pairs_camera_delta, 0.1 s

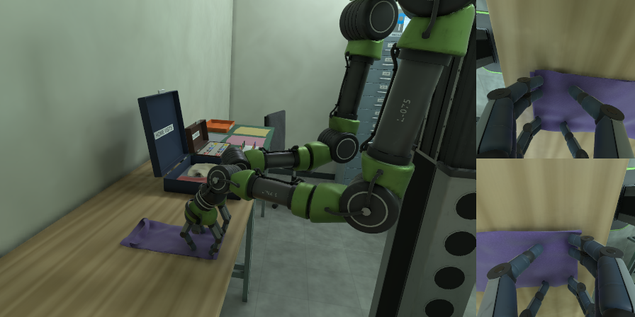R -84 227 945, -3 97 23, 99 6 -14, 38, tips 0 -28 145, 12 27 147, -12 27 147. L -101 255 855, 0 92 38, -99 -6 15, 38, tips 0 28 145, 12 -27 146, -12 -27 147. Base. Camera 1356, 5 -95 -31

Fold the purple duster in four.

R: position x=+0 y=+2 z=+0 grip=+1 thumb thumb_x=+0 thumb_y=+0 thumb_z=+0 index index_x=+0 index_y=+0 index_z=+0 middle middle_x=+0 middle_y=+0 middle_z=+0 | L: position x=+0 y=+1 z=+1 thumb thumb_x=+0 thumb_y=+0 thumb_z=+0 index index_x=+0 index_y=+0 index_z=+0 middle middle_x=+0 middle_y=+0 middle_z=+0 | base forward=+0 left=+0 turn_left=+0.0
